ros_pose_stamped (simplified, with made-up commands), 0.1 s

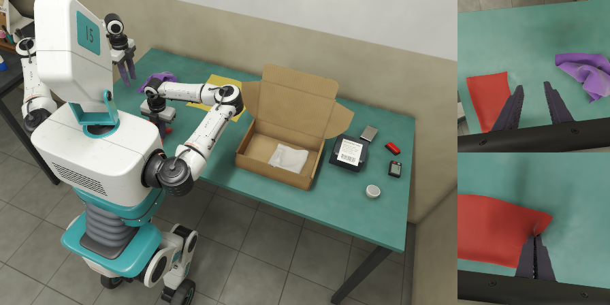R 361 46 14, 0 7 -100, 7 -100 -7, 3. L 496 266 138, 0 0 -100, 100 7 0, 40. Base. Camera -360 -579 1018, 58 25 -77, 40 -91 1
right_pose: {position: {x: 0.3608, y: 0.0460, z: 0.0141}, orientation: {x: -0.999, y: -0.036, z: 0.000, w: 0.034}}
right_gripper: {position: 0.0027}
left_pose: {position: {x: 0.4964, y: 0.2657, z: 0.1378}, orientation: {x: 0.680, y: 0.733, z: -0.001, w: 0.000}}
left_gripper: {position: 0.0402}
base: {forward: 0.0000, left: 0.0000, turn_left: 0.000}

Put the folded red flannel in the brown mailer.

right_pose: {position: {x: 0.3608, y: 0.0459, z: 0.0151}, orientation: {x: -0.999, y: -0.037, z: 0.001, w: 0.033}}
right_gripper: {position: 0.0000}
left_pose: {position: {x: 0.4965, y: 0.2657, z: 0.1379}, orientation: {x: 0.680, y: 0.733, z: -0.001, w: 0.000}}
base: {forward: -0.0001, left: 0.0000, turn_left: 0.000}
